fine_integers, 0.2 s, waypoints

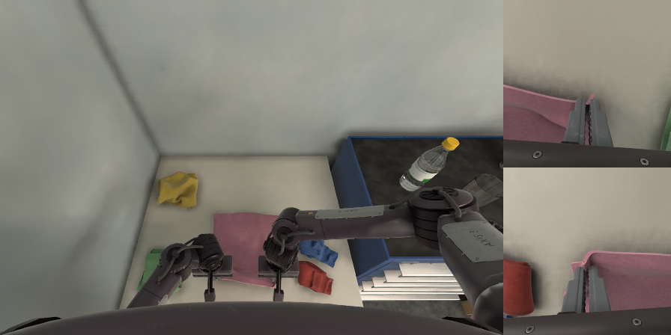R 274 -75 843, -10 -1 -99, 1 100 -1, 4. L 277 110 841, -10 0 -100, 0 100 0, 4. Base. Head 0 54. Camera 128 0 1642, 58 0 -81, 0 -100 0
27445,-7493,84256,-218,-30381,140,414,27701,10953,84107,35,-30463,25,393,0,0,0,-3,9495

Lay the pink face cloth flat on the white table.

25597,-7977,82852,-98,-30458,290,0,25989,11325,82728,189,-30542,-227,0,9,5,0,2,9493
